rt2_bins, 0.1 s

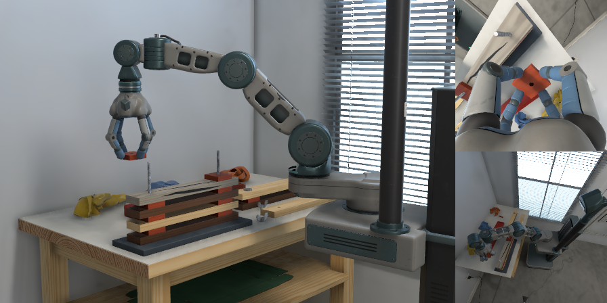R 607 327 1072, 0 0 -100, 100 -9 0, 50, tips 0 -34 157, 35 0 157, 0 36 157, -35 0 157. Base. Camera -646 1482 1337, 62 -77 -16, -78 -62 0

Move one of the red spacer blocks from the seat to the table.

0 132 127 110 128 128 128 198 128 128 128 128 128 128 128 128 128 128 128 128 128 128 128
